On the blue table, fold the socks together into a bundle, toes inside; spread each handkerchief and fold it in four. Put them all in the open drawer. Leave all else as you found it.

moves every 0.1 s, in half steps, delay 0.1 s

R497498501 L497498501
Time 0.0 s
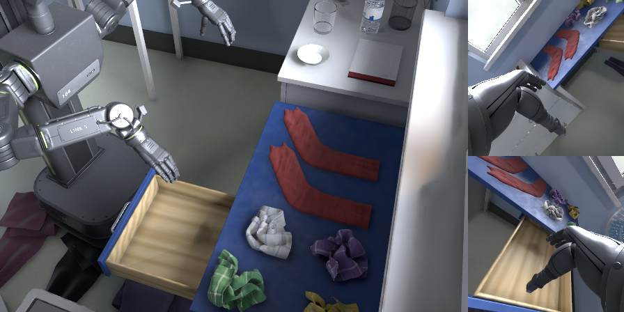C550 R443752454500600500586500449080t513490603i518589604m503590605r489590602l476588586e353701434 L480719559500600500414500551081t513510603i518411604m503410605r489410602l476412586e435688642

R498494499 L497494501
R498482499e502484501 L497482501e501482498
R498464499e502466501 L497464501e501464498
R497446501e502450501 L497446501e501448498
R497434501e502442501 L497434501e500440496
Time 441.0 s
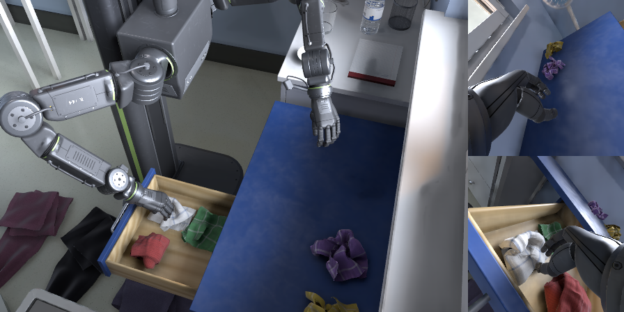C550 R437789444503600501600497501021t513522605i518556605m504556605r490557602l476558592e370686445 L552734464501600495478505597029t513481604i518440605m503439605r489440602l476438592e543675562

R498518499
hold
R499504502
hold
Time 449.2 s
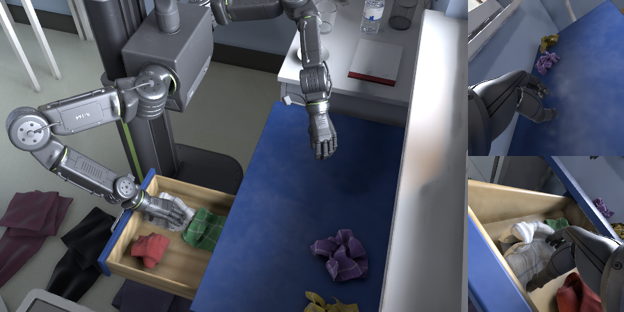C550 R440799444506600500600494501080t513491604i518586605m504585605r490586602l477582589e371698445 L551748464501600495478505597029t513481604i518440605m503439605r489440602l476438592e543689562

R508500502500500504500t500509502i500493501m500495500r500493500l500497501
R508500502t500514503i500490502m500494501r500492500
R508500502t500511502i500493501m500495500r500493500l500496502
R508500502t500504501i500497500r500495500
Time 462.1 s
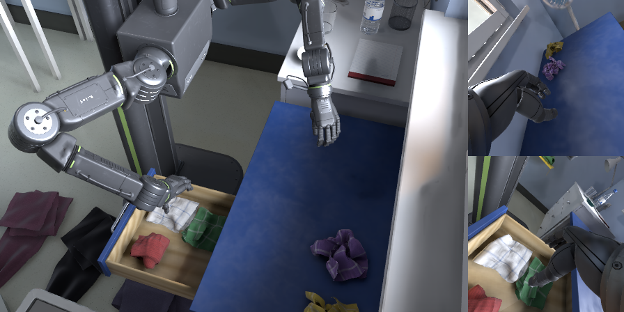C550 R451766439502600505543495590069t512498605i518580606m504580606r490580602l477579590e386678427 L551734464501600495478505597029t513481604i518440605m503439605r489440602l476438592e543675562

R569438441498524499500t500510500i500489500m500488500r500488500l500488501
R581434433499528497500t500510500i500489500m500488500r500488500l500492499
R590434431501530498500t500510500i500490500m500493500r500495500l499498499
R595442429501534498500t500508500i500495500m500494500r500495500l500497500
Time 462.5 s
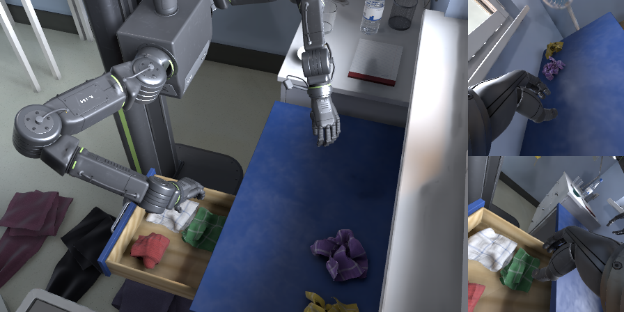C550 R462757429503600504555495584041t512511605i518565606m504565606r490565602l477565592e388679425 L551734464501600495478505597029t513481604i518440605m503439605r489440602l476438592e543675562

R602452429500536500500t500503500i500497500r500497500
R609466431498540499500t500499500i500498500m500499500
R612476433498542499500t501506499i500495499m500497499l500499500
R611482434497544501500t500502500i500499500m500499500
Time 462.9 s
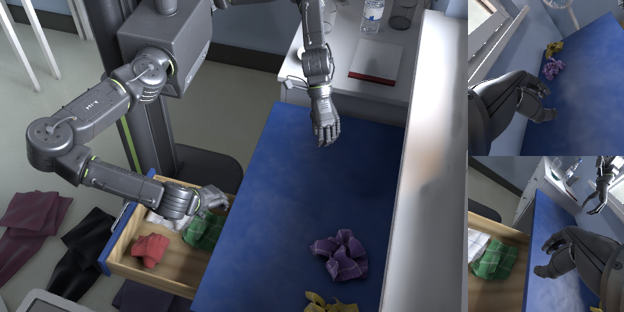C550 R479749417503600504571495571033t512516605i518561606m504562606r490561602l477563592e395683419 L551734464501600495478505597029t513481604i518440605m503439605r489440602l476438592e543675562

R609486438499544502500i500501500
R608488439497544501500
R607490444497544501500i500501500
R607490444497544501500
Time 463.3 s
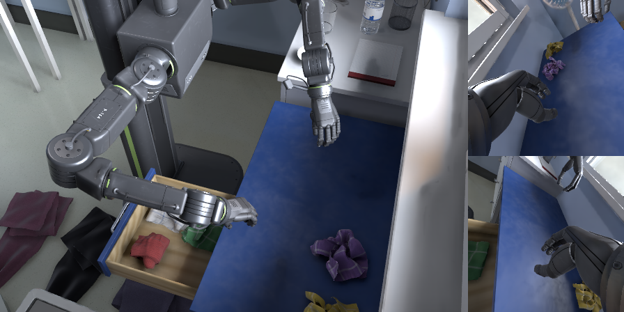C550 R497747406503600503586496551030t513518605i518561605m504561606r490561602l477563592e406689412 L551734464501600495478505597029t513481604i518440605m503439605r489440602l476438592e543675562

R608492447497546501500
R610494448496546502500
R612494452496546502500
R616496452496544502500
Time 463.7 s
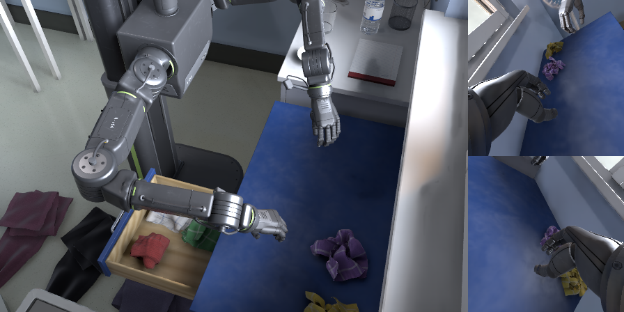C550 R515746397502600502596498528030t512518605i518560605m504561606r490561602l477563592e419696407 L551734464501600495478505597029t513481604i518440605m503439605r489440602l476438592e543675562

R619500456495544504500
R623508456496542507500e630536503
R624522459496542510500e641528512
R623536461497540512500
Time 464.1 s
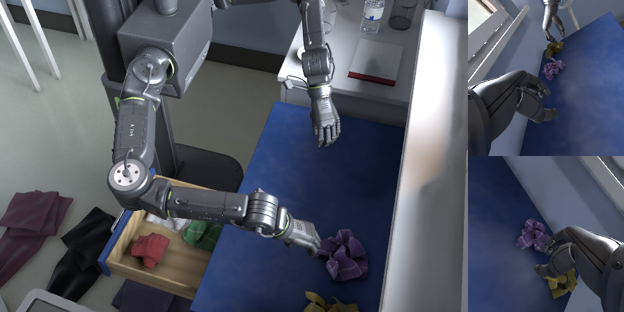C550 R534746389499600502600501504030t512518605i518560605m504561606r490561602l477563592e438703406 L551734464501600495478505597029t513481604i518440605m503439605r489440602l476438592e543674562

R618546465497536512500
R599544472497530512500
R575536481496522510500
R544522490496514507500
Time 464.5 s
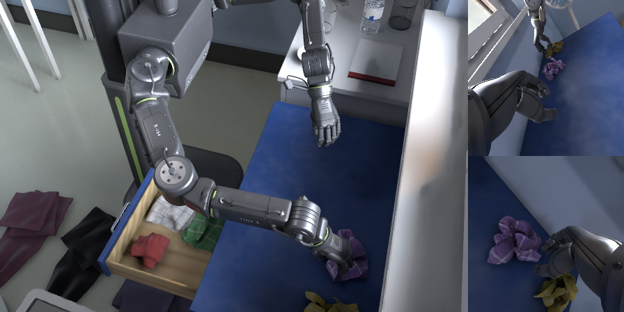C550 R553753382492600503598508485030t512518605i518560605m504561606r490561602l477563592e462707411 L552734464501600495478505597029t513481604i518440605m503439605r489440602l476438592e543674562

hold
hold
hold
hold
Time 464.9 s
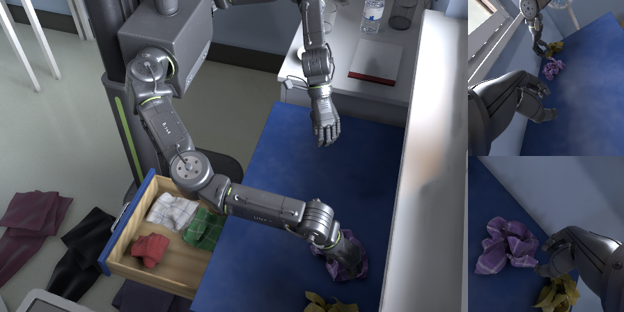C550 R557755381490599502597511480030t512518605i518560605m504561606r490561602l477563592e470707414 L551734464501600495478505597029t513481604i518440605m503439605r489440602l476438592e543674562

hold
hold
R498498503
R497498505
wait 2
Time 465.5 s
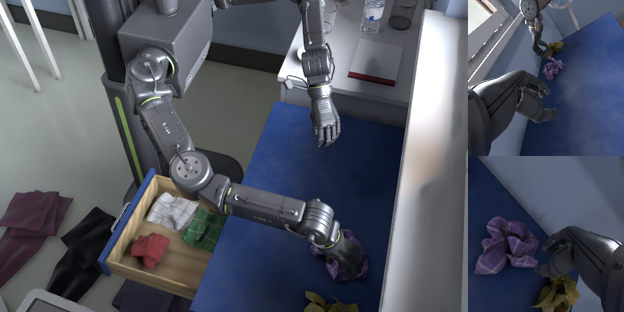C550 R557756381490599502598510480030t512518605i518560605m504561606r490561602l477563592e470708414 L552734464501600495478505597029t513481604i518440605m503439605r489440602l476438592e543674562

hold
R498504503
R498512503
R496522502
R496528502
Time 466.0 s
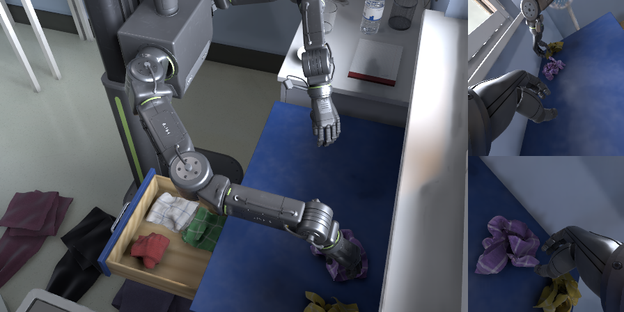C550 R557757382490599502598510480030t512518605i518560605m504561606r490561602l477563592e470708414 L552734464501600495478505597029t513481604i518440605m503439605r489440602l476438592e543674562

R495532504
R495534504
R495528504
R495522504
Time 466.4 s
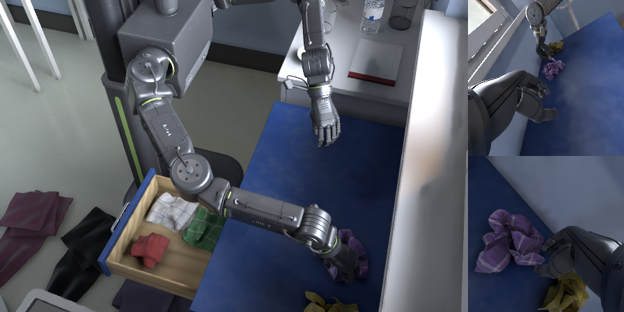C550 R556762382490599502598510480030t512518605i518560605m504561606r490561602l477563592e470710415 L552734464501600495478505597029t513481604i518440605m503439605r489440602l476438592e543674562

hold
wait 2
R499498502
hold
hold
